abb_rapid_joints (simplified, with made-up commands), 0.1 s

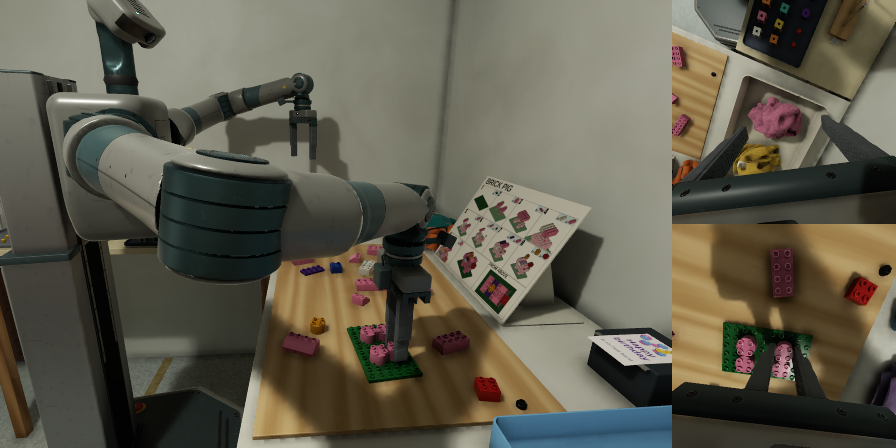R joints 84 67 -94 109 -95 82 46, 539 -421 39, 0 0 -100, -6 -100 0, 30. L joints 121 67 -104 99 -76 103 -128, 539 479 291, 0 0 -100, -35 94 0, 128. Torso joints 637. Base. Camera 279 -931 429, 26 92 -28, 96 -27 2
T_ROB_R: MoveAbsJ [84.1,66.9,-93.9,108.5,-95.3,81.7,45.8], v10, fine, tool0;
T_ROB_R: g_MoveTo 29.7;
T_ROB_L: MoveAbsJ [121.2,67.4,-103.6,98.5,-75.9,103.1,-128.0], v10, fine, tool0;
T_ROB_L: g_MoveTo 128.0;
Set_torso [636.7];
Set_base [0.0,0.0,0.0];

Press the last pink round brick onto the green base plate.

T_ROB_R: MoveAbsJ [84.0,67.2,-93.9,109.1,-95.2,81.7,45.9], v30, fine, tool0;
T_ROB_R: g_MoveTo 17.7;
